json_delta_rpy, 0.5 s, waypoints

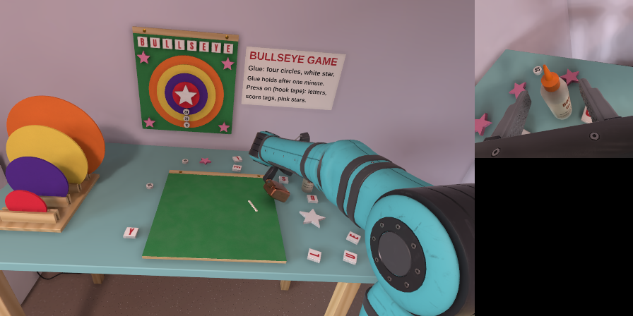R 700 123 93, 60 -61 -52, -71 -70 0, 66. Camera -145 188 600, 84 18 -52, 25 -96 8

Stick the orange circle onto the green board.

{"arm": {"position": {"x": -48.4, "y": 97.1, "z": 71.2}, "rotation": {"roll": 35.2, "pitch": -1.2, "yaw": -25.0}, "grip": 0.38}}
